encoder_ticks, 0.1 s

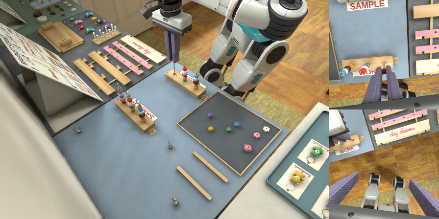R joints 105 0 -78 88 104 -102 90, 367 68 262, 0 0 -100, 0 -100 0, 128. L joints 69 47 -65 102 79 -102 77, 465 242 100, -1 -1 -100, 46 -89 0, 11. Torso joints 345. Base. Camera 650 843 565, -13 -63 -77, -95 30 -8
3239,2053,1159,3047,3237,886,3077,128,2838,2587,1311,3204,2944,887,2928,11,345,0,0,2048

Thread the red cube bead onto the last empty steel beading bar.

3239,2053,1159,3047,3237,886,3077,128,2815,2587,1302,3201,2925,910,2923,8,345,0,0,2048
